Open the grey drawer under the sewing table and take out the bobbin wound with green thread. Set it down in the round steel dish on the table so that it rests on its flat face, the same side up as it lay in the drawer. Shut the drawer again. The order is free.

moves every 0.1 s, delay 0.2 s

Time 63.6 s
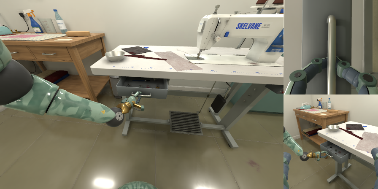C540 R580490266432507573573497568083t500450596i500549597e576519191 L498573339552510585495599491000t500504595i500499594e436522286

L495499463
L496499471
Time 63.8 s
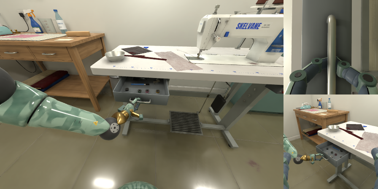C540 R580490266432507573573497568083t500450596i500549597e576519191 L497573329552510585495599491000t500504595i500499594e434521281

L497499479
L498499487
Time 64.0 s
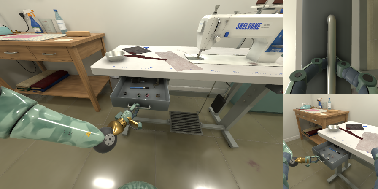C540 R580490266432507573573497568083t500451596i500549597e576519191 L496573321551510585495599491000t500504595i500499594e433521277

L499499493
L499499496
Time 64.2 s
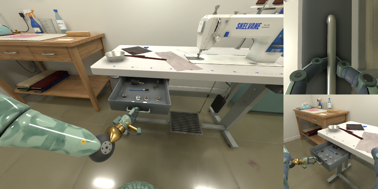C540 R580490266432507573573497568083t500451596i500549597e576519191 L496573317552510585494599491000t500504595i500499594e432521275

hold
hold
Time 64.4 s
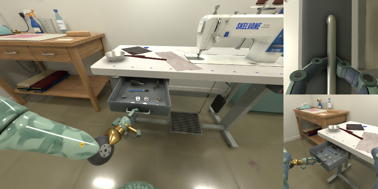C540 R580490266432507573573497568083t500451596i500549597e576519191 L496573316552510585494599491000t500504595i500499594e432521275

L498499496t500474478i500530467
L498499495t500483487i500522481
L498499495t500502498i500499498
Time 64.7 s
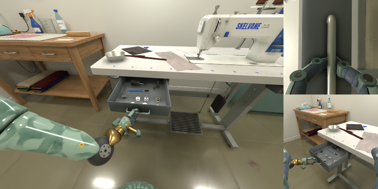C540 R580490266432507573573497568083t500451596i500549597e576519191 L496573316552510585494599491000t500504595i500499594e432521275

L496499494t500516501i500482502
L493498490t500516501i500481502
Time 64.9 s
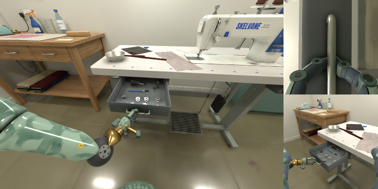C540 R580490266432507573573497568083t500451596i500549597e576519191 L495573315552510585494599491000t500504595i500499594e432521274

L491497485499500500500t500514502i500481502
L491493485495499497500t500506501i500490501
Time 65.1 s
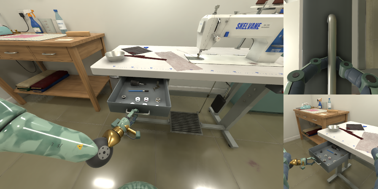C540 R580490266432507573573497568083t500451596i500549597e576519191 L495573314552510585494599491001t500508595i500496595e431521274

L493487488490498494500i500496500
L496481494483497492500
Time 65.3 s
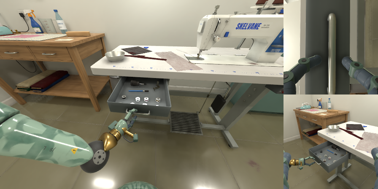C539 R580490266432507573573497568083t500451596i500549597e576519192 L493572311552511585494599491025t500519596i500483596e430520273

L498478500478495490500i500501500
L500477506476492488500
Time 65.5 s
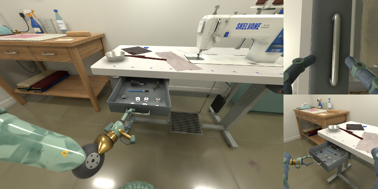C539 R580490266432507573573497568083t500451596i500549597e576519192 L492570309551515585499599483031t500521597i500479597e427517272

L501478511476491488500
L501480513477490489500
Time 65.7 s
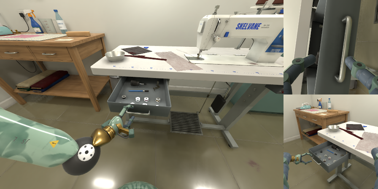C539 R580490266432507573573497568083t500451596i500549597e576519192 L491565309549525583507594467031t500521597i500479596e423512273

L501481514477489489500
L502484514478488490500
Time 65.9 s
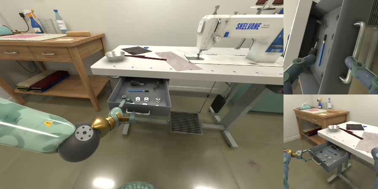C539 R580490266432507573573497568083t500451596i500549597e576519192 L491560311546536581519585451031t500521597i500480597e421508275

L502489515478487491500
L502494517478485491500e503494523
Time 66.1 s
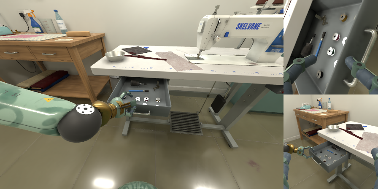C539 R580490266432507573573497568083t500451596i500549597e576519192 L492556314543546577530574439030t500521597i500480597e419504278

L502498519479484491500
L502503520479483492500
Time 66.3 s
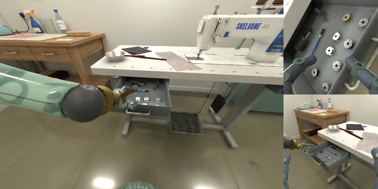C539 R580490266432507573573497568083t500450596i500549597e576519192 L492554317540556573541560432030t500521597i500480597e419502282

L502506521479482493500
L502508521480482494500e511502521
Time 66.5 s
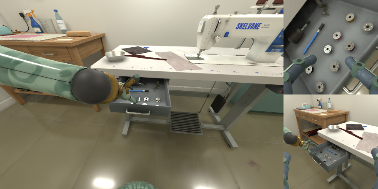C539 R580490266432507573573497568083t500451596i500549597e576519192 L493554322535564568553546429030t500521597i500480597e420501287

L502508521481481494500e512503520
L502508522482480495500e513506517
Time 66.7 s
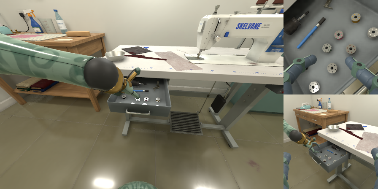C540 R580490266432507573573497568083t500450596i500549597e576519192 L493555325532571563562534430030t500521597i500480597e422502291

L502508521483480496500e515508515
L501507518485482498500e514508513
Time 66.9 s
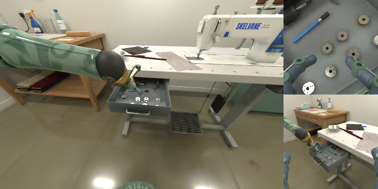C540 R580490266432507573573497568083t500450596i500549597e576519191 L494557331526580554576518437030t500521597i500480597e424503295

L501505513488485498500e513508510
L501503509492489499500e509506507
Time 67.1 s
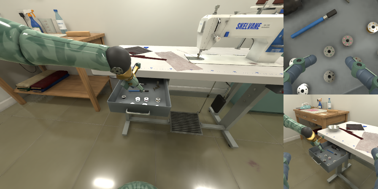C540 R580490266432507573573497568083t500450596i500549597e576519191 L494559336521586547585508448030t500521597i500480597e427504299

L501502505496494500500
L500501502498497500500
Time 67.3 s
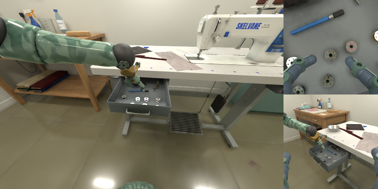C540 R580490266432507573573497568083t500450596i500549597e576519191 L495561339517590541591502458030t500521597i500480597e430506301

hold
hold
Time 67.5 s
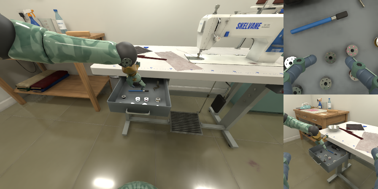C540 R580490266432507573573497568083t500451596i500549597e576519191 L495561340515591538593501463030t500521597i500480597e431507302

L499508497501501500500
L499519495
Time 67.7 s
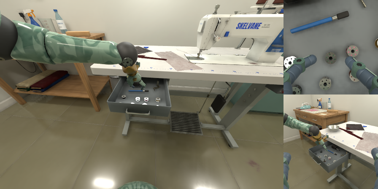C540 R580490266432507573573497568083t500451596i500549597e576519191 L495561341515592537593500464030t500521597i500480597e431507302

L499525496
L499526497
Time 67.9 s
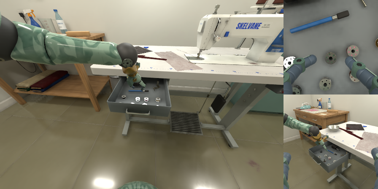C540 R580490266432507573573497568083t500451596i500549597e576519191 L495562340515591538593500464030t500521597i500480597e431508301

L499521497
L499515498
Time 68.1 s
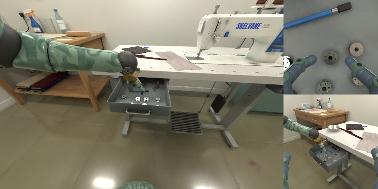C540 R580490266432507573573497568083t500450596i500549597e576519191 L495569339515591538593500463030t500521597i500480597e433511299

L500507499
L500501499
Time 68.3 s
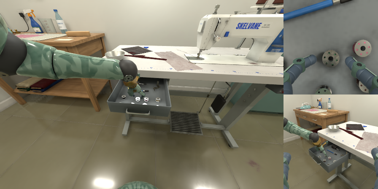C540 R580490266432507573573497568083t500450596i500549597e576519191 L495574339515591538593500463030t500521597i500480597e434513298

hold
hold
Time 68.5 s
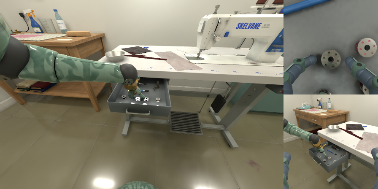C540 R580490266432507573573497568083t500451596i500549597e576519191 L495576339515591538593500463030t500521597i500480597e435515297

Lt500494499i500505500
hold
Lt500494500
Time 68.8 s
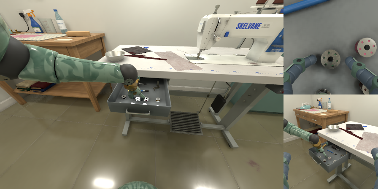C540 R580490266432507573573497568083t500451596i500549597e576519191 L495576339515591538593500463030t500521597i500480597e435515297

Lt500495500i500505500
Lt500496500i500505500
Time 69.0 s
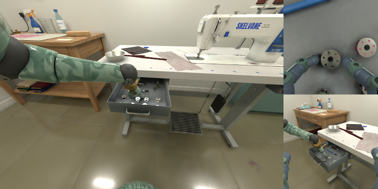C540 R580490266432507573573497568083t500450596i500549597e576519191 L494576339515591538593500463022t500516596i500483597e435515297

Lt500495500
Lt500497499i500504499
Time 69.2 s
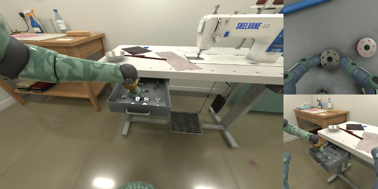C540 R580490266432507573573497568083t500450596i500549597e576519191 L494576339515591538593500463018t500514596i500485597e435515297

Lt500493497i500511496
Lt500490495i500517492
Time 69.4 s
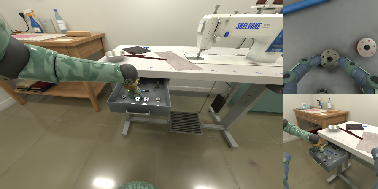C540 R580490266432507573573497568083t500450596i500549597e576519191 L494576339515591538593500463017t500513597i500485597e435515297

Li500516493
Lt500490496i500516493
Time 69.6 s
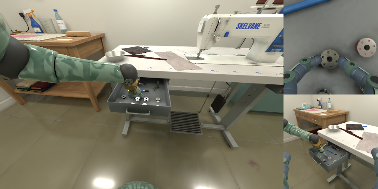C540 R580490266432507573573497568083t500451596i500549597e576519191 L494576339515591538593500463016t500513596i500486597e435515297

hold
hold
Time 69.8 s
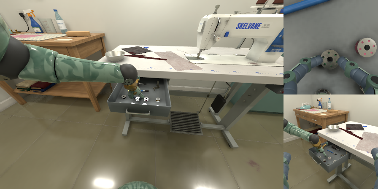C540 R580490266432507573573497568083t500451596i500549597e576519191 L494576339515591538593500463015t500512596i500487596e435515297

L500492500500499500500e499495505
L500482500500497500500
L499469499500496500500
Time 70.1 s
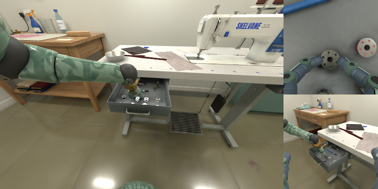C540 R580490266432507573573497568083t500451596i500549597e576519191 L495575339515591538593500463015t500512596i500487596e435515297

L499457500500494500500
L498451503499493500500e495492503
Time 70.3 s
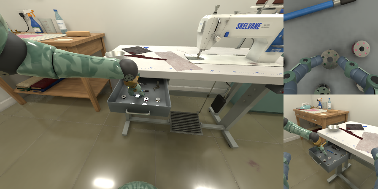C540 R580490266432507573573497568083t500451596i500549597e576519191 L495571339514591538594500466015t500512596i500487596e434513298

L495450508499493500500
L490453516500493500500
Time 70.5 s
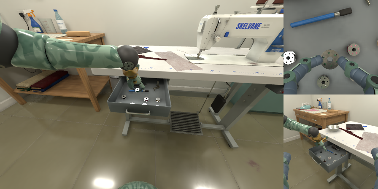C540 R580490266432507573573497568083t500451596i500549597e576519191 L494560339512591539596500470015t500512596i500487596e432510300

L486458523500492500500
L483464530500492500500
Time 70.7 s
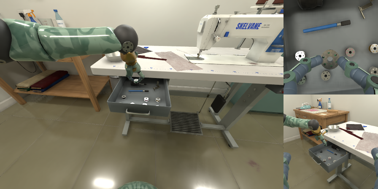C540 R580490266432507573573497568083t500451596i500549597e576519191 L493552341510592539597500474015t500512596i500487596e431508300

L480471536500492500500
L478480540500493500500e502488512
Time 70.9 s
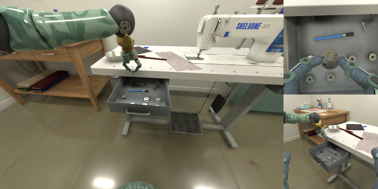C540 R580490266432507573573497568083t500451596i500549597e576519191 L489541348507592539598500482015t500512596i500487596e430505302

L477488542500493500500e503488513
L476495544500492500500e506490514
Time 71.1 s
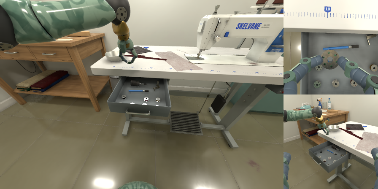C540 R580490266432507573573497568083t500450596i500549597e576519191 L485535356505592539599500487015t500512596i500487596e430503304

L475499544501492500500e508490515
L475501544501493500500
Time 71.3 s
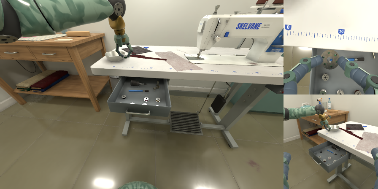C540 R580490266432507573573497568083t500450596i500549597e576519191 L481534363504592539600500491015t500512596i500487596e431500307

L476502544501493500500
L476502543501493500500
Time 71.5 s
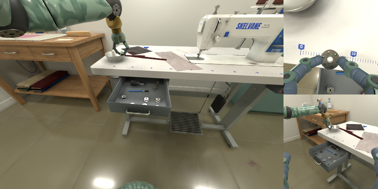C540 R580490266432507573573497568083t500450596i500549597e576519191 L474534376501592540600500499015t500512596i500487596e432498310

L476501542501493500500
L478499537501494501500
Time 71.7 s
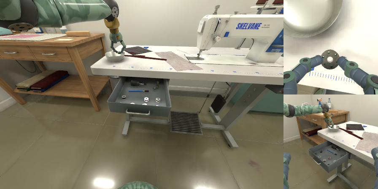C540 R580490266432507573573497568083t500450596i500549597e576519191 L469535386499592540600500504015t500512596i500487596e435496314

L481499529501495501500
L487499519500496500500
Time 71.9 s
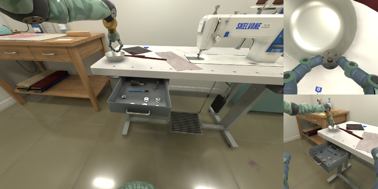C540 R580490266432507573573497568083t500450596i500549597e576519191 L465535393498592540600499508015t500512596i500487596e439493319

L493499511
L497499504
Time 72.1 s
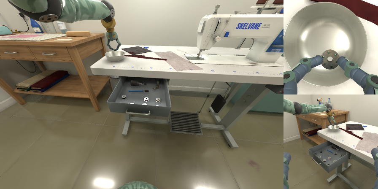C540 R580490266432507573573497568083t500450596i500549597e576519191 L460535401495591540599500512015t500512596i500487596e444492322

hold
L500499498501499500500
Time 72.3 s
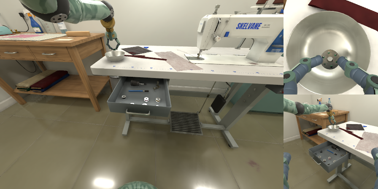C540 R580490266432507573573497568083t500450596i500549597e576519191 L459535403495592540599500513015t500512596i500487596e448492324

hold
hold
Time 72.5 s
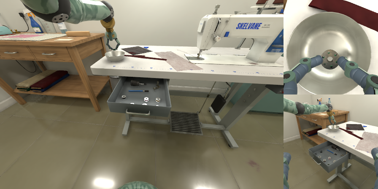C540 R580490266432507573573497568083t500450596i500549597e576519191 L459535403495591540599500513015t500512596i500487596e448492324

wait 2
L500498498
L500498497
hold
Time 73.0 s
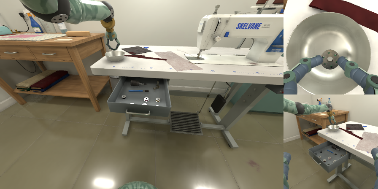C540 R580490266432507573573497568083t500450596i500549597e576519191 L459536403494591541599500514015t500512596i500487596e448493324

hold
hold
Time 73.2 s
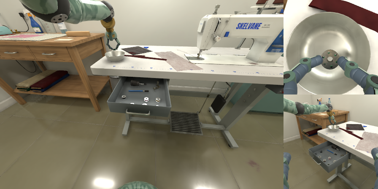C540 R580490266432507573573497568083t500450596i500549597e576519191 L459535403494591541599500514015t500512596i500487596e448492324

L499508500
L499518501
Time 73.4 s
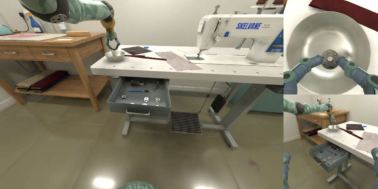C540 R580490266432507573573497568083t500450596i500549597e576519191 L459535403494591541599500514015t500512596i500487596e447492324

L499521501500501500500
L499520501
